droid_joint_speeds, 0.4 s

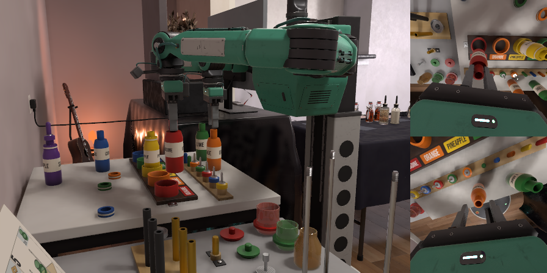R joints 90 17 -91 123 -91 89 -65, 381 15 166, 0 1 -100, -17 -99 0, 52. L joints 92 46 -88 104 92 -93 49, 576 222 203, -1 0 -100, -16 -99 1, 23. Torso joints 621. Base. Camera 824 1175 368, -33 -92 -20, -94 34 -1

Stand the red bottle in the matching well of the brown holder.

[0.00, 0.00, 0.00, 0.00, 0.00, 0.00, 0.00, 0.53, -0.06, -0.08, -0.02, -0.17, -0.07, 0.03, -0.44, 1.00, 0.000, 0.000, 0.000, 0.000]
